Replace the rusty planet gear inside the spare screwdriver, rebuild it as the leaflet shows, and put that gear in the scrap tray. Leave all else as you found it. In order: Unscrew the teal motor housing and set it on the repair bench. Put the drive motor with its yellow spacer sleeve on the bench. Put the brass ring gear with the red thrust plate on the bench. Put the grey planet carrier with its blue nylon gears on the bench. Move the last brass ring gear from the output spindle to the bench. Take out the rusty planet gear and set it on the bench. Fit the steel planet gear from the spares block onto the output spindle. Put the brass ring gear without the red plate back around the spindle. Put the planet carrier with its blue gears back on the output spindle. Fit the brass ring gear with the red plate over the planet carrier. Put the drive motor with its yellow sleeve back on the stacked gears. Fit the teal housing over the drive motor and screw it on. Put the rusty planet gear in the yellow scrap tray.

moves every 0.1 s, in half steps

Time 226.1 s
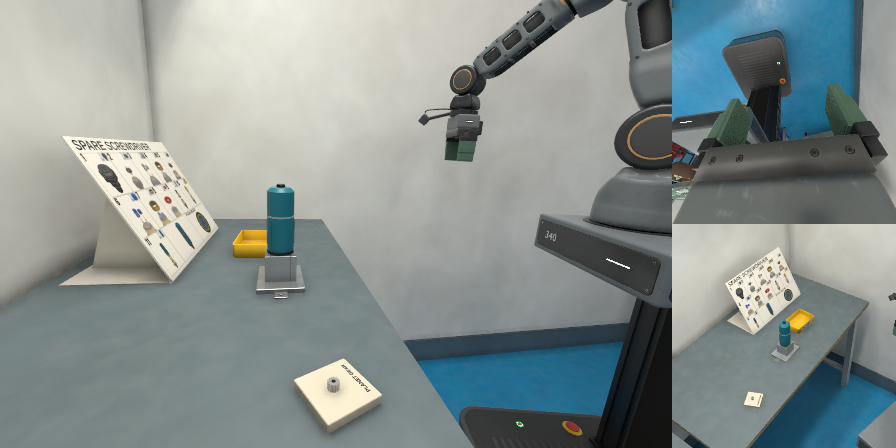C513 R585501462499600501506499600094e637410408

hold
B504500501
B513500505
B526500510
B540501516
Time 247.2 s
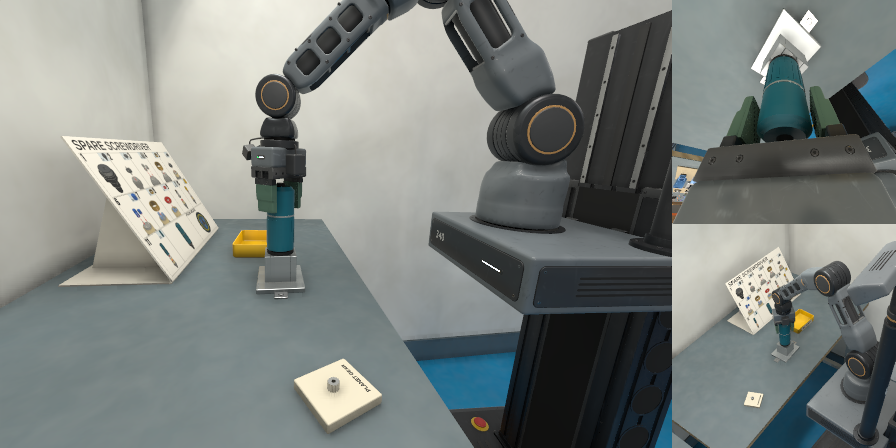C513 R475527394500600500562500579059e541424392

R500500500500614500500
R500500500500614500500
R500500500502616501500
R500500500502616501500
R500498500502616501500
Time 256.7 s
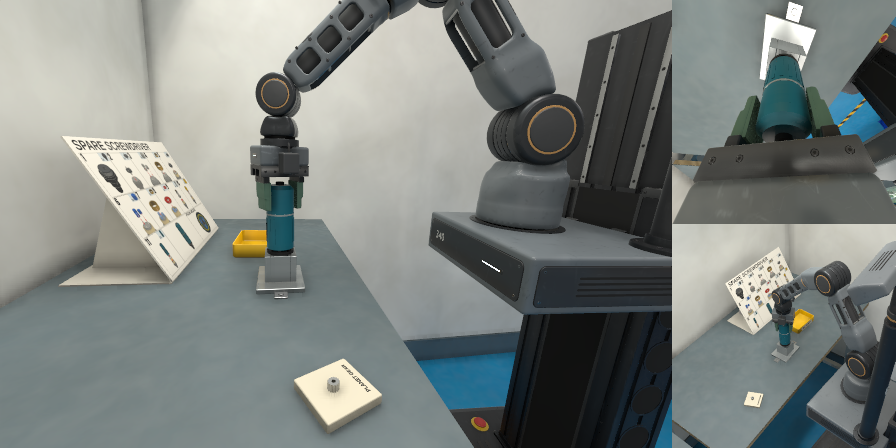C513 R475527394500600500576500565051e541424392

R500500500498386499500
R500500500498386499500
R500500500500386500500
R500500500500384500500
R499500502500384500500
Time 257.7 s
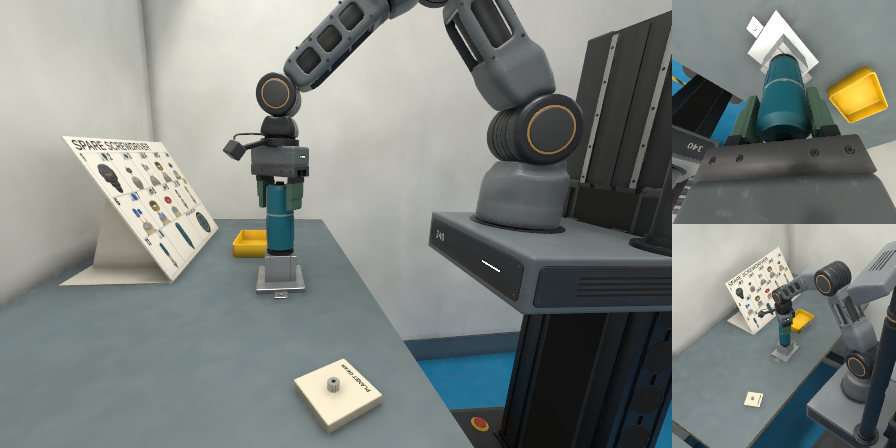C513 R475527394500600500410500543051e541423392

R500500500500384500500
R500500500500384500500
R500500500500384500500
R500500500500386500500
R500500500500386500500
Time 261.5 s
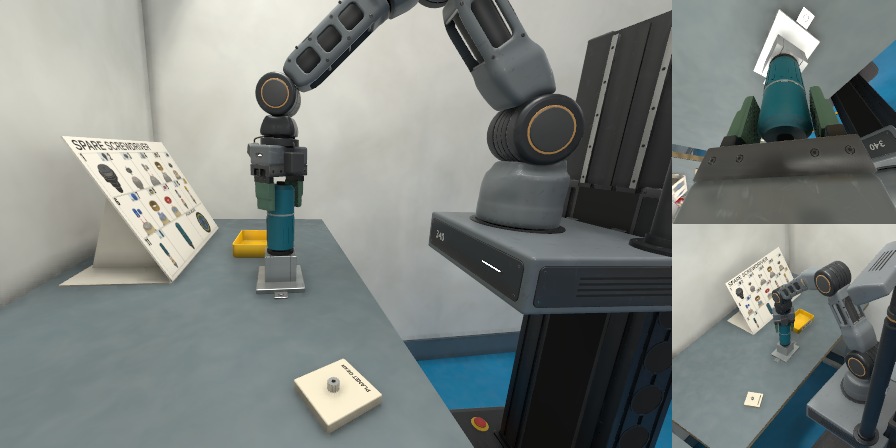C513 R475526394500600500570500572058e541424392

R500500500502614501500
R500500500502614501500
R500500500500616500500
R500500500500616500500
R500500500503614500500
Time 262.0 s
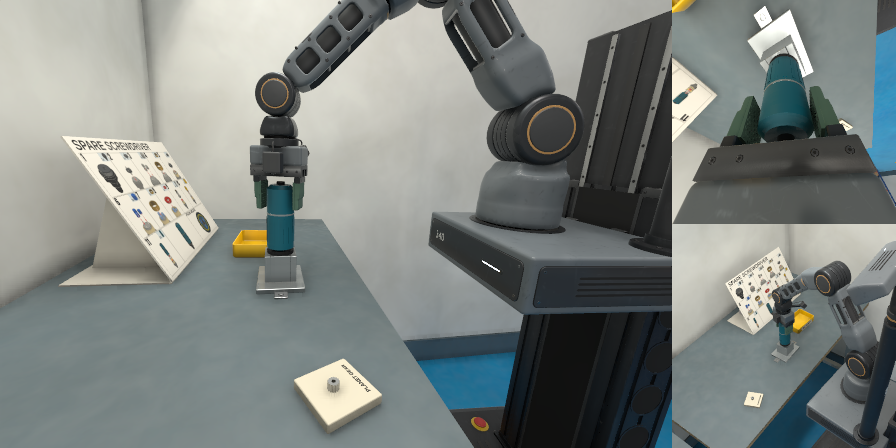C513 R475527394500600499597500476058e541424392

R500500500503614500500
R500500500500616500460
R502500501500616500460
R500500500502608501460
R500500500502568501500
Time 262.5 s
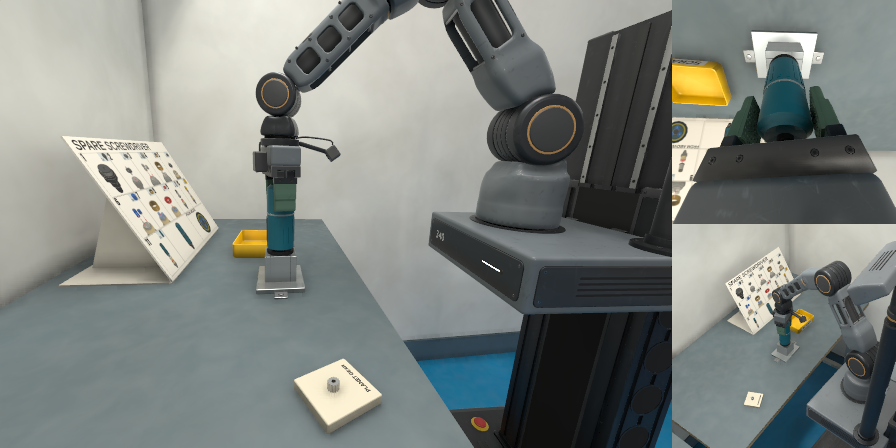C513 R475527394500600499538499408058e541424392

R500498500500528500500
hold
R500500500500492500500
R500502500500452500460
R500502500500412500490
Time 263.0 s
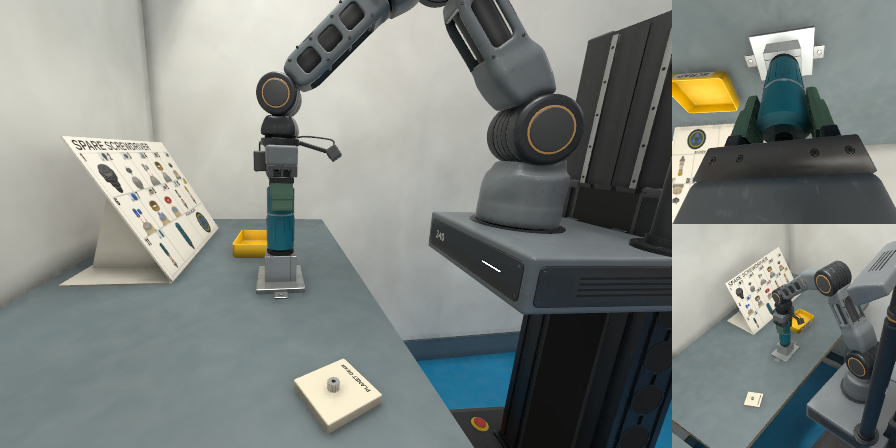C513 R475526394500600500531500405051e541423392

R500502500498392499490
R500500500498384499490
R500502500498384499500
R500502500498384499500
R500502500498386499500
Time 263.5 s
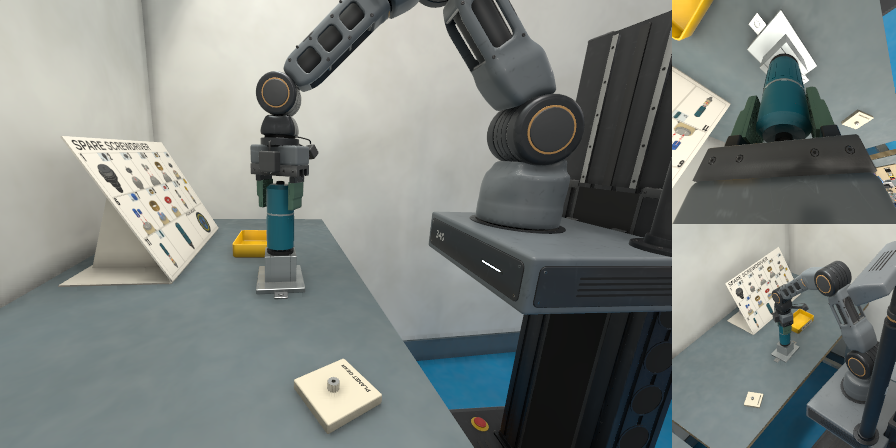C513 R475526394500600500597500477051e541423392

R500502500498386499500
R500502500498386499500
R500502500498386499500
R500502500498386499500
R500502500498386499500
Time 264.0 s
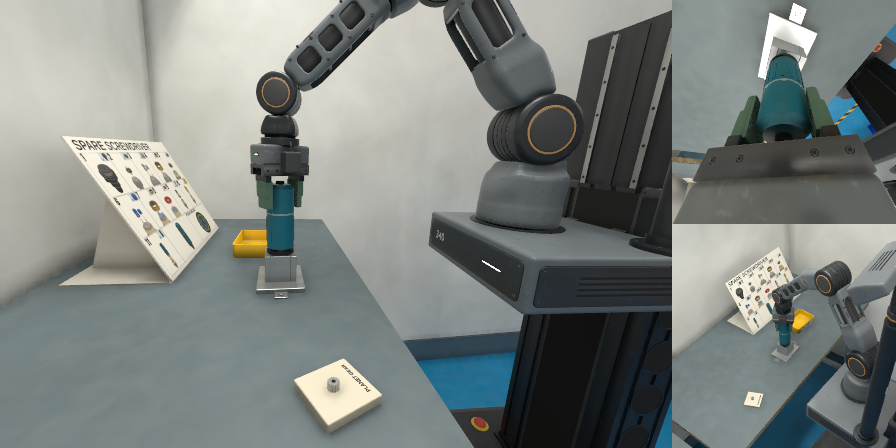C513 R475526394499600500570500571051e541423392

R500502500498384499500
R500502500498386499500
R500502500500386497500
R500502500500384497500
R500502500498384499500
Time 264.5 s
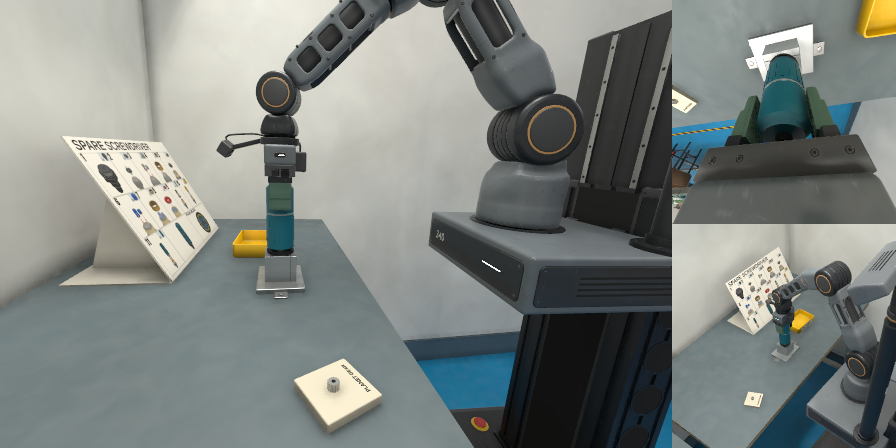C513 R475526394500600500473500596051e541423392

R500502500498388499500
R500502500500388500500
R500502500500384500500
R500502500500384500500
R500502500500386500500
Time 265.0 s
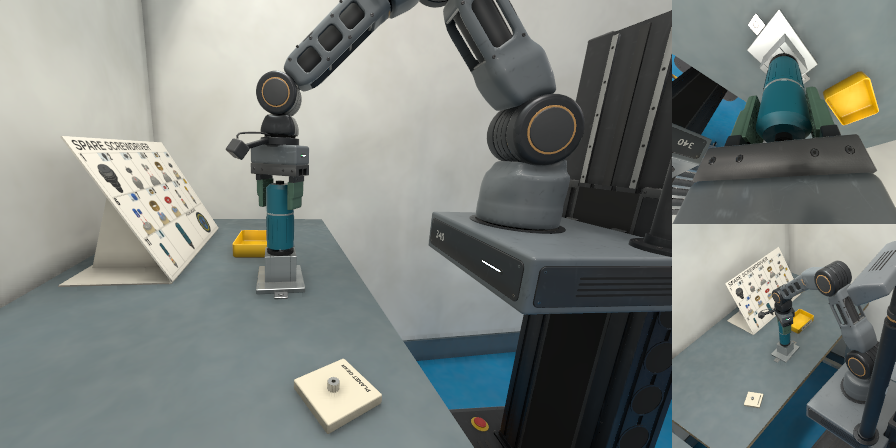C513 R475526394500600500404500527051e541423392

R500502500500384500500
R500500500500392500500
R500498500500432500500
R500496500500474500500
R500492500
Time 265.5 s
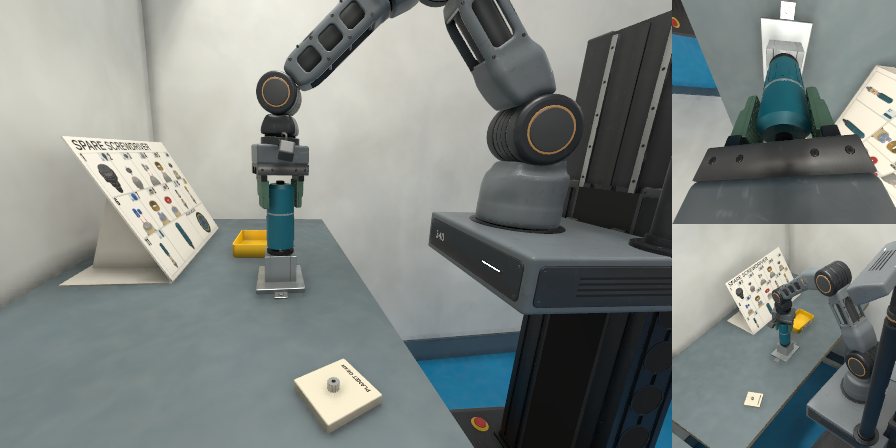C513 R475526394500600500410500456051e542423392

R499490502
R499492502
hold
hold
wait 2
R500490500500502500500
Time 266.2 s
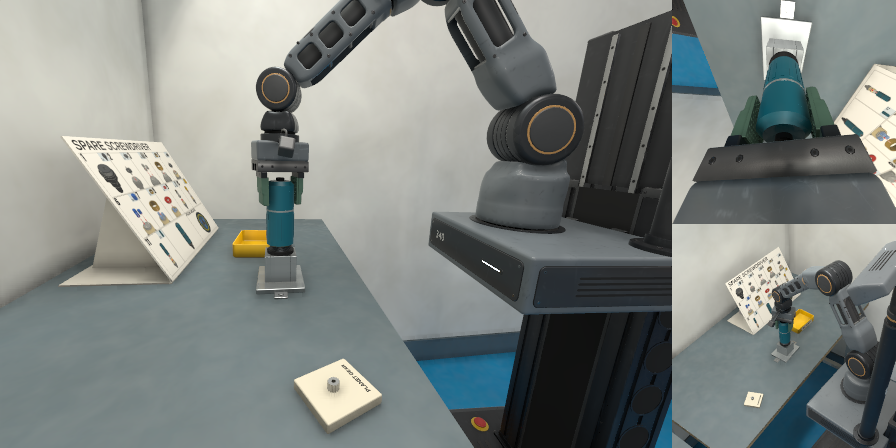C513 R475525394499600500410500456051e542423392

R500480500500506500500
R500466500500516500500
R500456500500526500500
R500448500501532498500
R500448500501532498500
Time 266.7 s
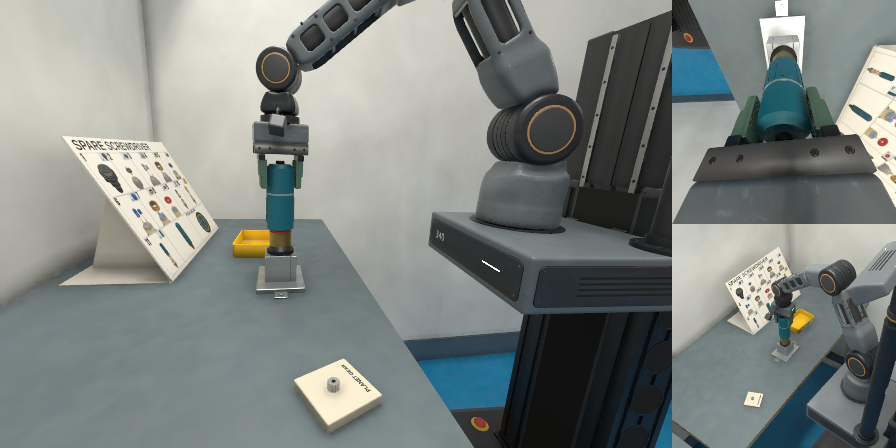C513 R475517394499600500405499469051e547420392

R500448500500532500500
R500450500500532500500
R500450500500532500500
R500450503500534500500
R506452512500536500500
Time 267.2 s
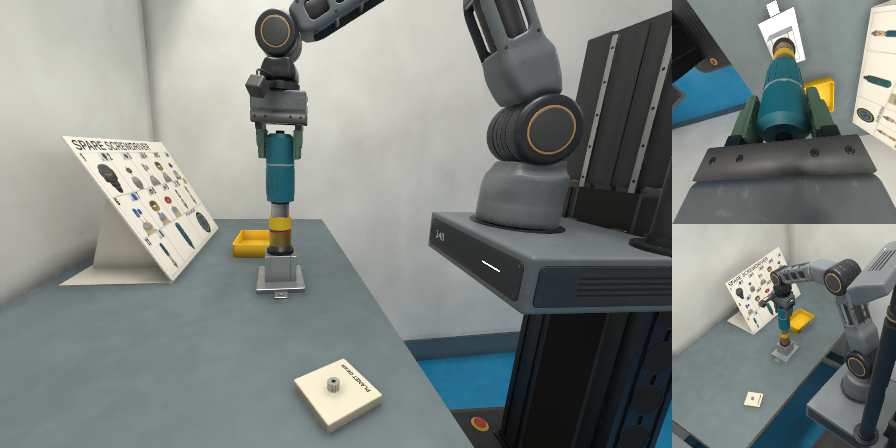C513 R475502394500600500400500502051e552417392

R511458527500536500500
R516476541500538500500
R518496551500538500500
R520512555501538498500
R519522552501540498500
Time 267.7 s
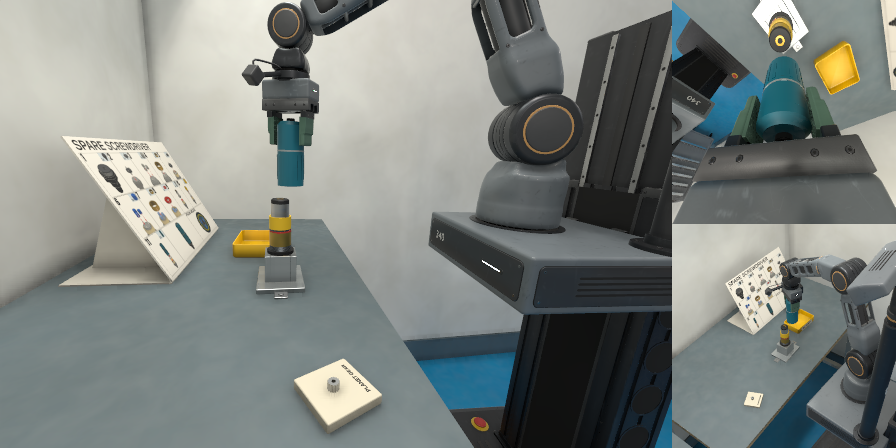C513 R479497405500600500407500536051e557415395

R519530546500540500500
R519536544500538500500
R516540541500538500500
R514544537500538500500
R512548533502538501500
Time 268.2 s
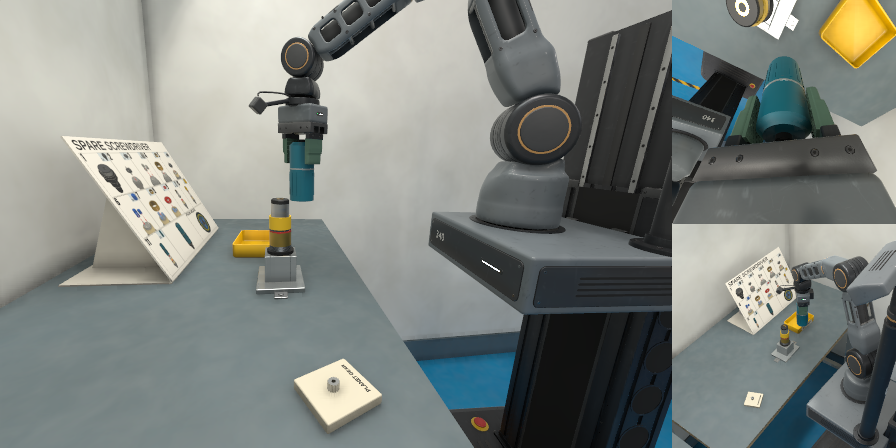C513 R483507417500600500425500566051e555416399

R512550530503538500500
R510552526501538498500
R509556523500540500500
R508556519500540500500
R507556516500538500500
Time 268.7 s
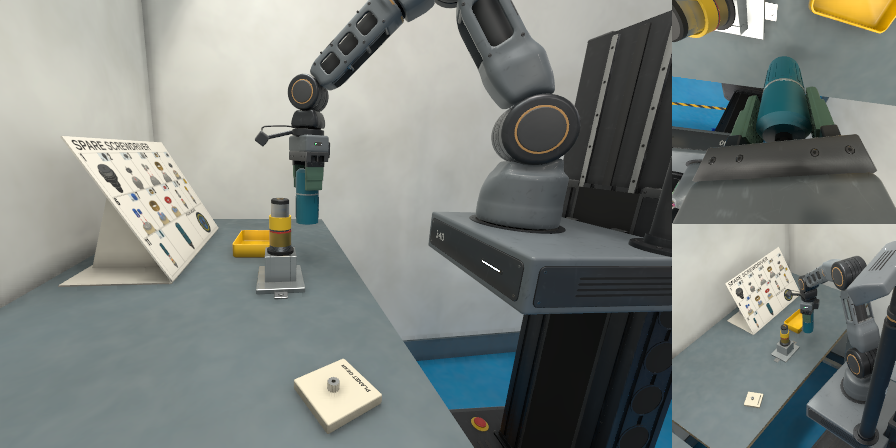C513 R486522423500600500453500588051e549419403

R506556512500538500500
R504558511502538501500
R504558508502538501500
R503558505500538500500
R502552504500532500500
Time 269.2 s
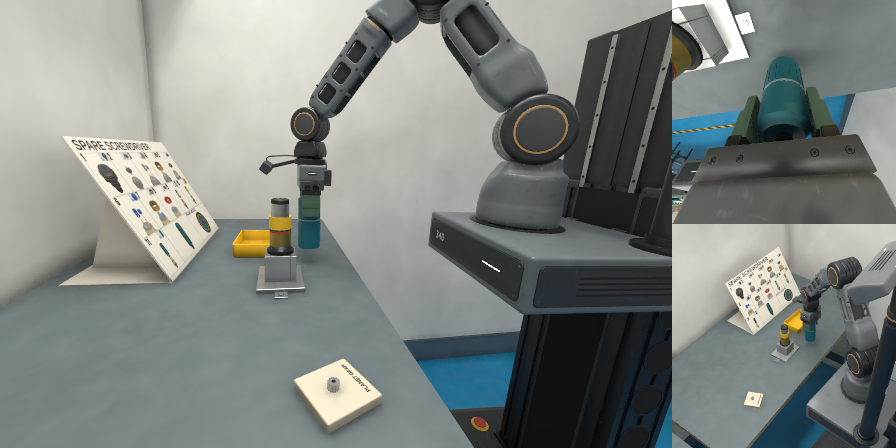C513 R487537426500600500487500599051e542425407

R499542502500524500500
R500526500500514500500
R500514500
hold
R500500500
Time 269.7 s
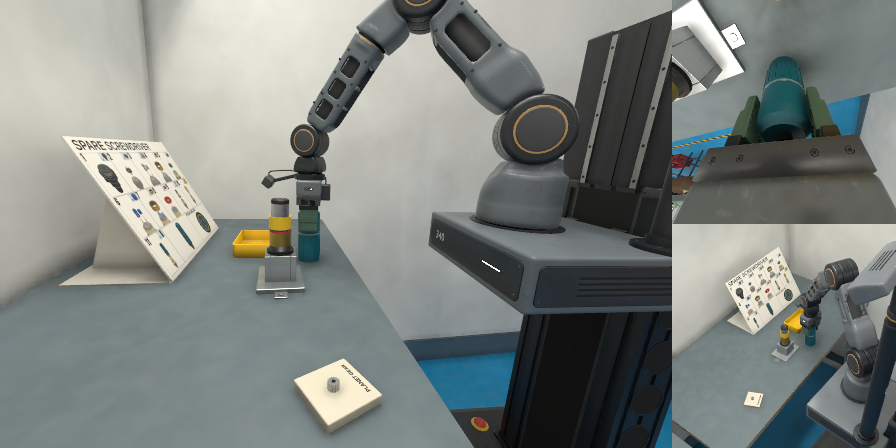C513 R487544426500600500498500600051e538429408

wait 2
R500500500
R500502500
R500504500
R500506500
hold
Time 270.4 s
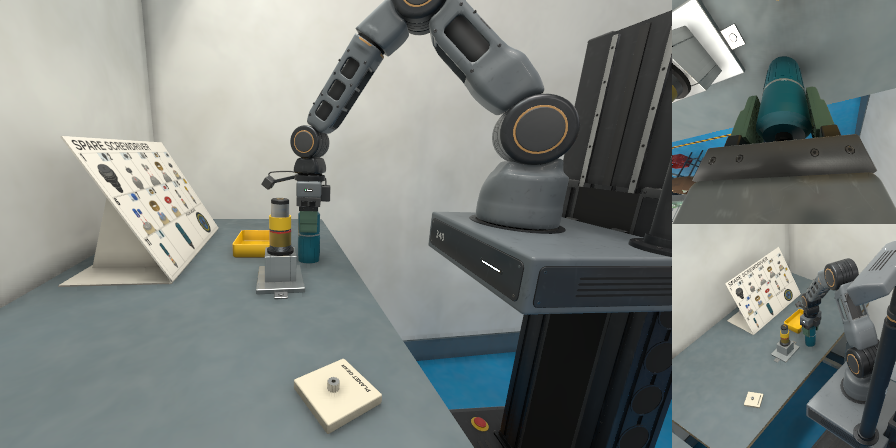C513 R487545426500600500498500600051e538429409

R500500500
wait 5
R500500500500500500517
hold
hold
hold
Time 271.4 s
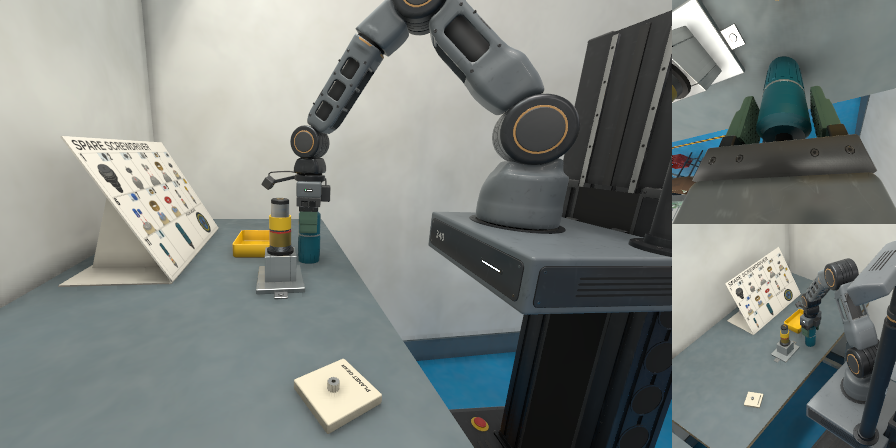C513 R487545426500600500498500600065e538429409

hold
hold
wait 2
R500492500
R500482500
R500466500
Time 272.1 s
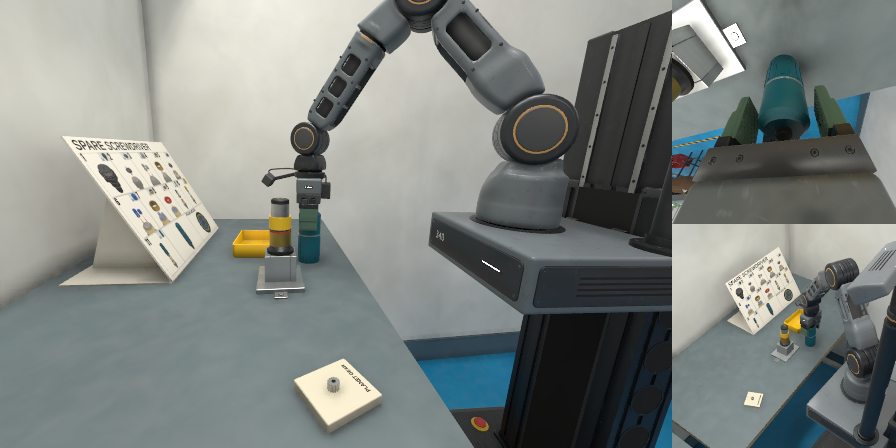C513 R487542426500600500498500600068e538428408

R500452500
R500442500
R498440496500500500490
R491436480
R483436455
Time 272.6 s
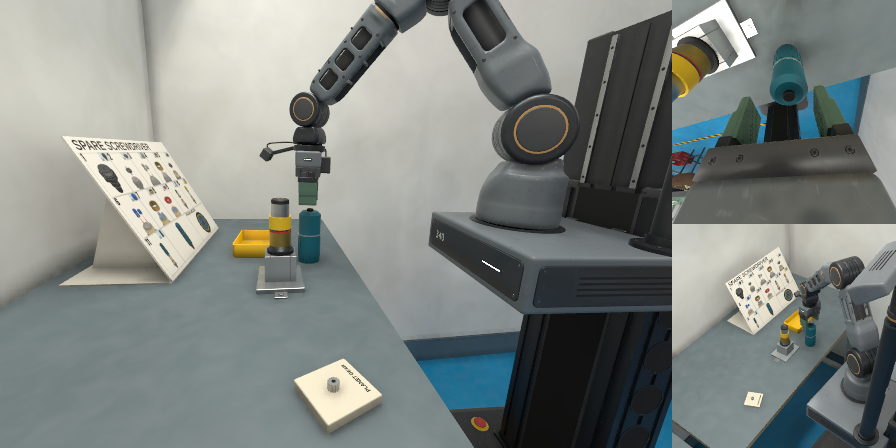C513 R486526423500600500498500600062e546422405

R473444429
R467456414
R463468406
R462480404
R468502419500500500500
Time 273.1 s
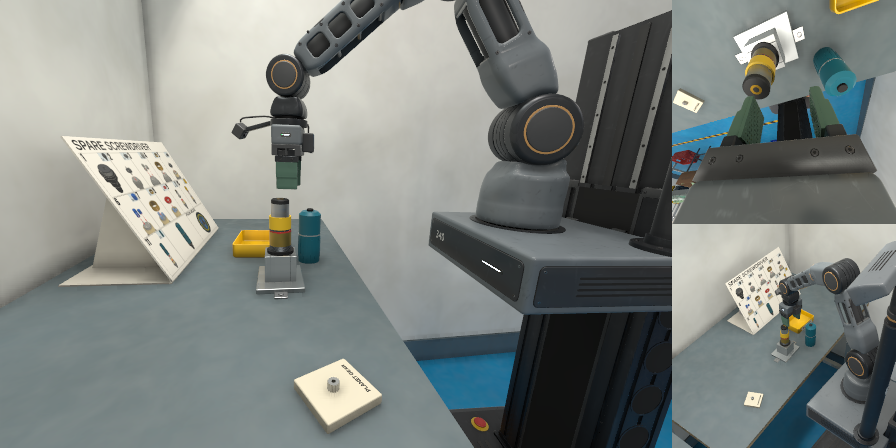C513 R478517402500600500498500600058e548419395

R477524440
R490542468
R496550489
R500544500
R500532500
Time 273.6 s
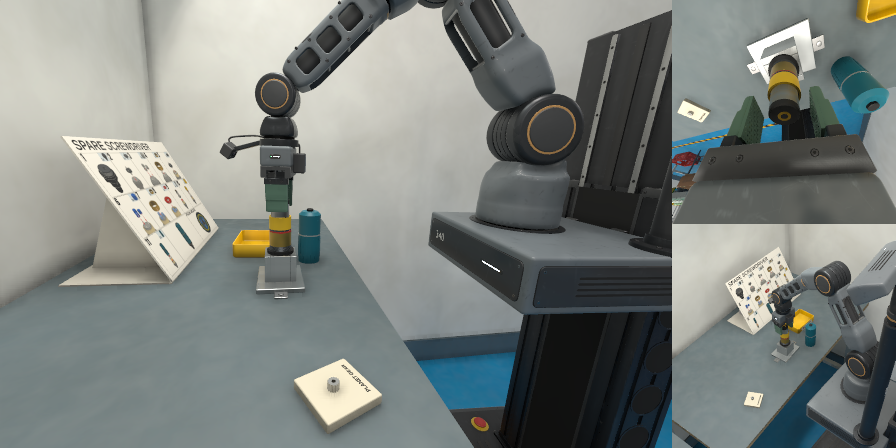C513 R475527394500600500498500600058e541424392

R500518500
R500510500
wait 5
R500500500500500500460
R500500500500500500460
R500500500500500500460
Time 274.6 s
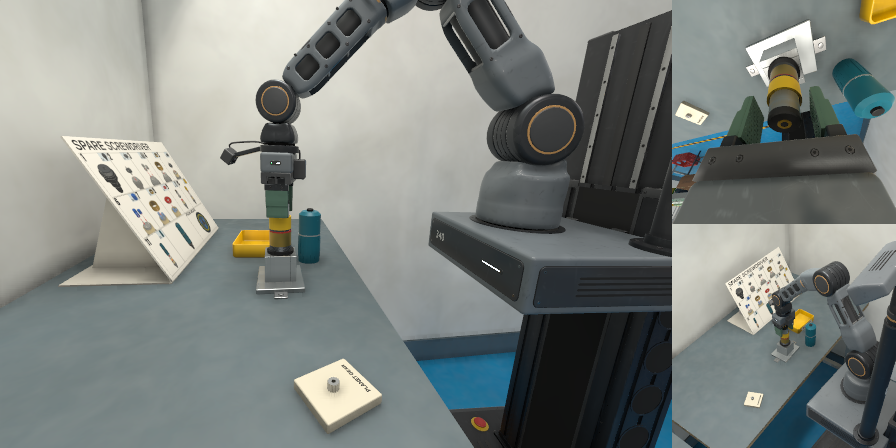C513 R475529394500600500498500600058e540425392

hold
R499500502500500500460
R499500502500500500460
R500500500500500500466
hold
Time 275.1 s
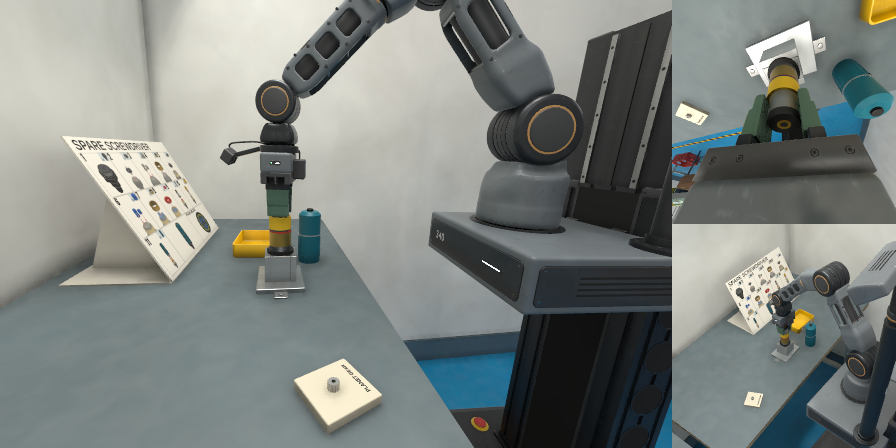C513 R475529394500600500498500600034e540425392

hold
hold
hold
hold
R500480500
R498462499
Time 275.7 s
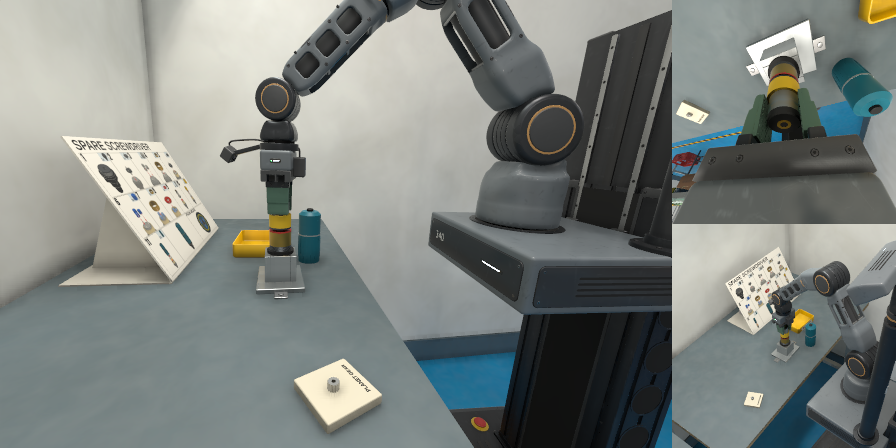C513 R475527394500600500498500600034e540424392

R487456487
R473466470
R454492449
R442518435
R436542430
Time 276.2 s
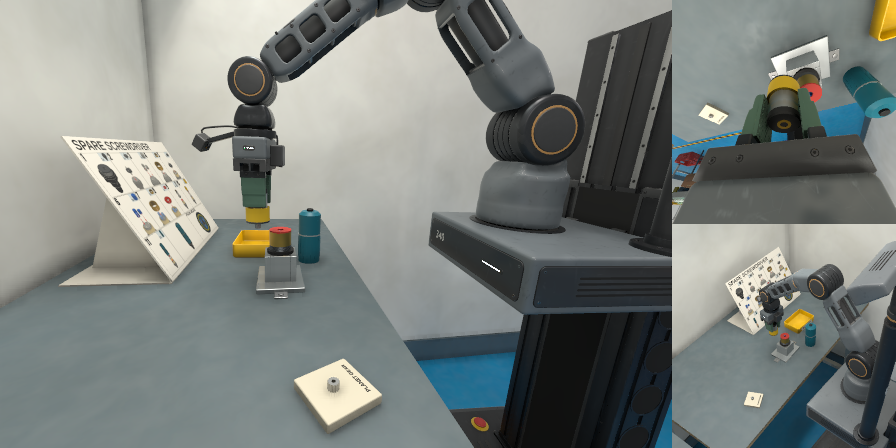C513 R465525383500600500498500600034e537427388

R436550430
R438558431
R441562436
R444570439
R452572445
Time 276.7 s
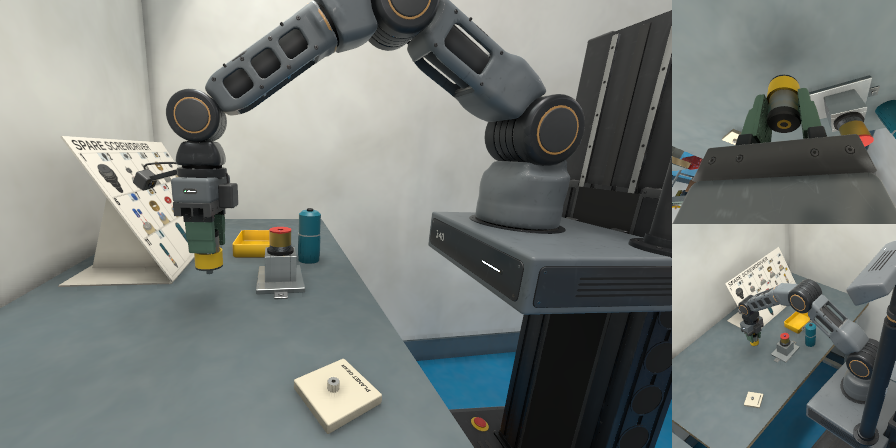C513 R450541365501600500498500600034e522445380

R465570461
R478560477
R489540488
R495522496
R500510500
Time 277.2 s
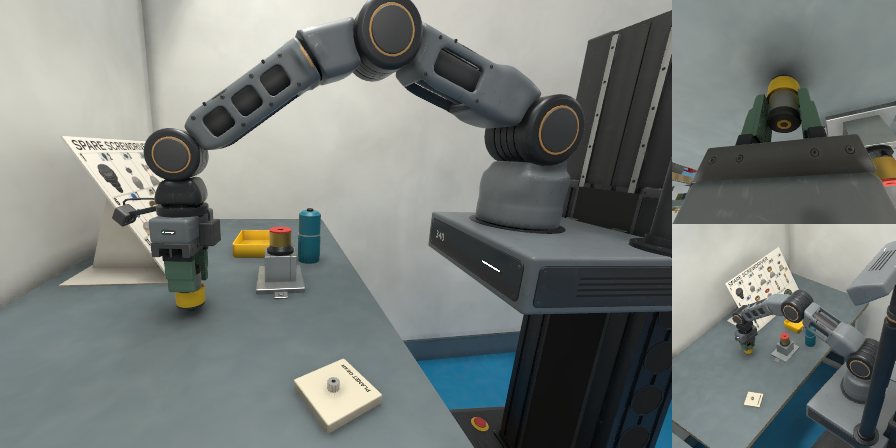C513 R445553361500600500498500600034e516458376

R502506501
hold
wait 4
R500502500501500498518
hold
R500502500500500500500
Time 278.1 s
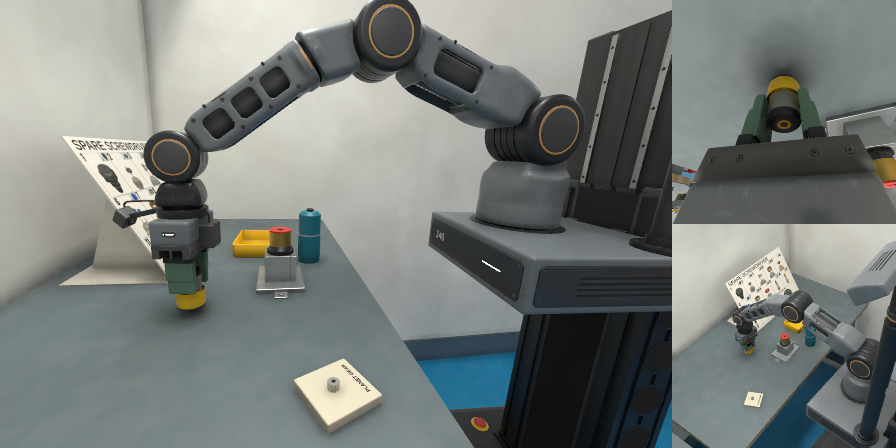C513 R445553361500600500498500600034e516459376

hold
hold
hold
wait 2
R500488500
R500476500
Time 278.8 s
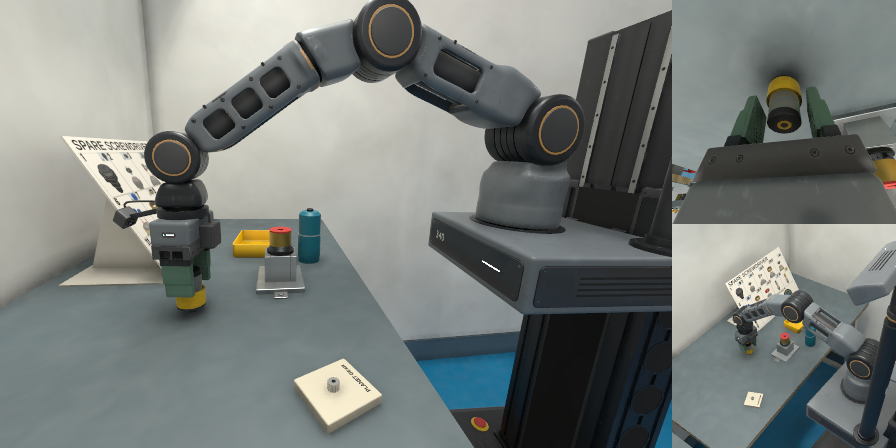C513 R446553361500600500498500600052e516458376

R500456500
R502442504500500500508
R515436517
R532440537
R551448555
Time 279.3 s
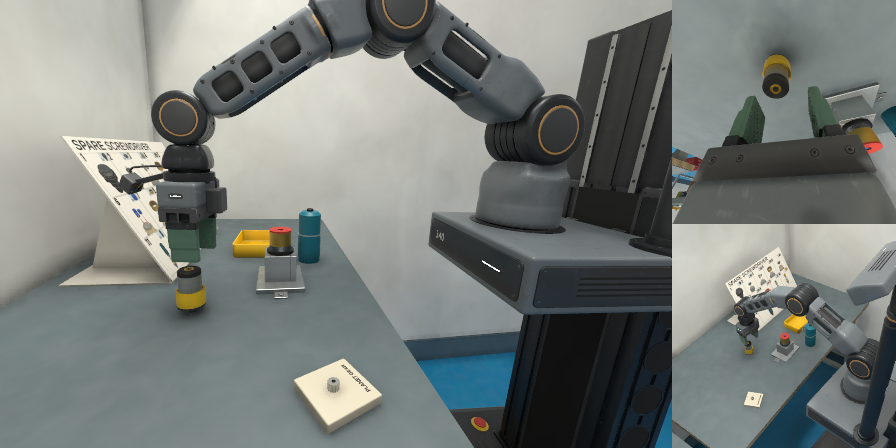C513 R449539364500600500498500600060e521447378

R561458568
R569468574
R570476578
R572488579
R569498577
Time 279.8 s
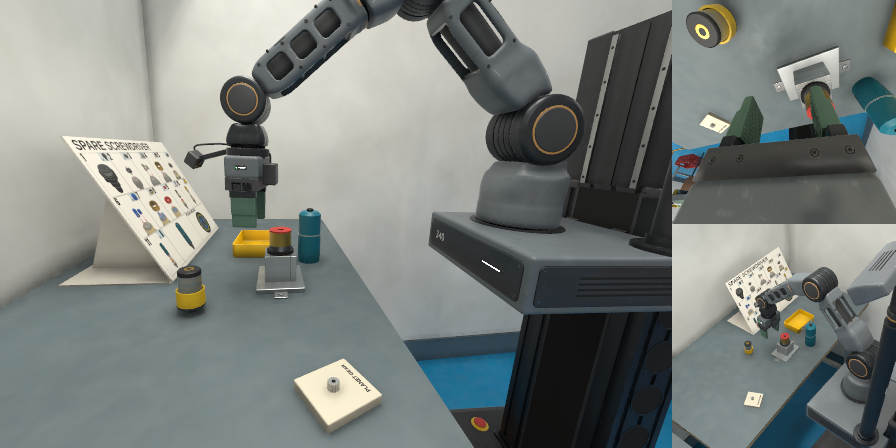C513 R464531382499600500498500600060e533430388

R558514565
R542528547
R523538526
R508540509
R502530501
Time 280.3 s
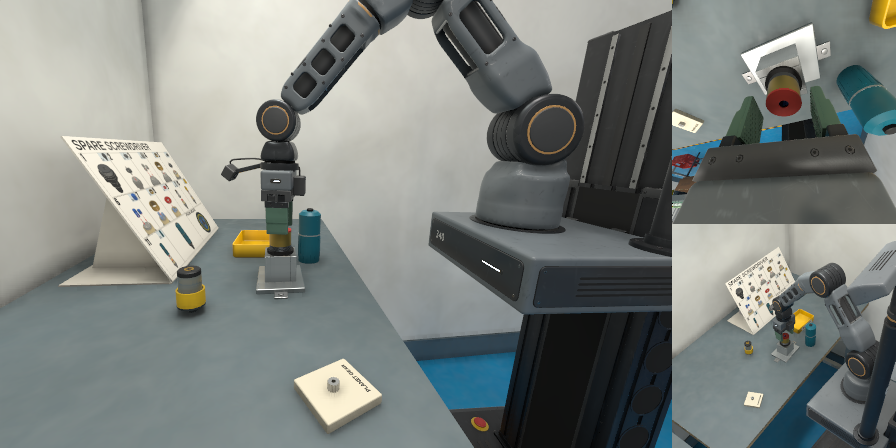C513 R475537394500600500498500600060e535428392

R500516500
hold
hold
R500500500500500500460
R500500500500500500460
R500500500500500500460
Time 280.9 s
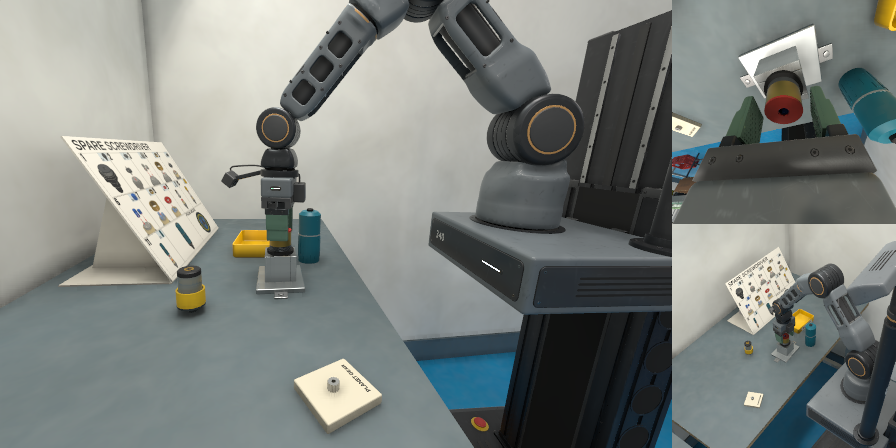C513 R475540394500600500498500600060e534429392

hold
R500500500500500500460
R500500500500500500460
R500500500500500500490
R500500500500500500490
R500500500500500500490
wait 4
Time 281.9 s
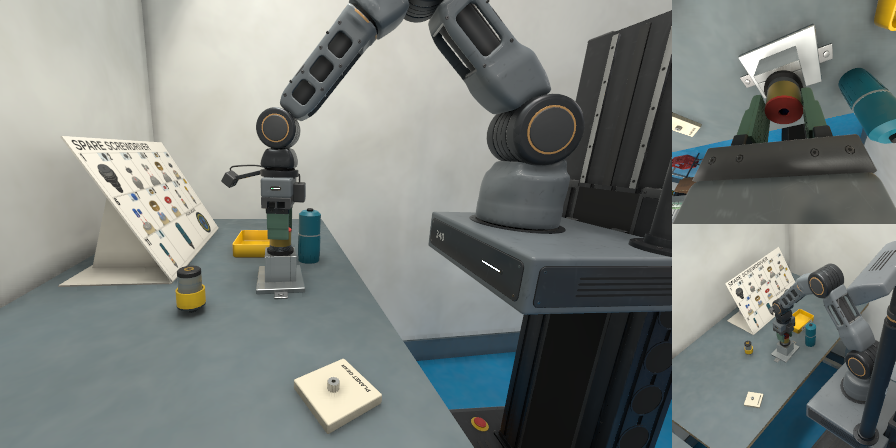C513 R475540394500600500498500600041e534429392

R500480500
R500462497
R508460484
R515472466
R524494442
